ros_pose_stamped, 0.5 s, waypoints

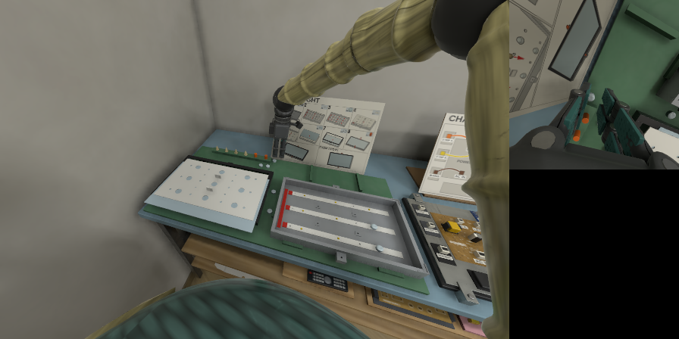R 712 256 73, -1 0 -100, -93 -36 1, 23. Base. Head 30 42. Camera 122 42 522, 64 37 -67, 50 -87 0
pose: {position: {x: 0.7125, y: 0.2559, z: 0.0733}, orientation: {x: 0.825, y: -0.566, z: -0.003, w: 0.003}}
gripper: {position: 0.0226}
base: {forward: 0.0000, left: 0.0000, turn_left: 0.000}
head: {pan: 0.521, tilt: 0.733}

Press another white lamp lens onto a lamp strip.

pose: {position: {x: 0.7144, y: 0.2560, z: 0.0316}, orientation: {x: 0.822, y: -0.569, z: -0.006, w: 0.000}}
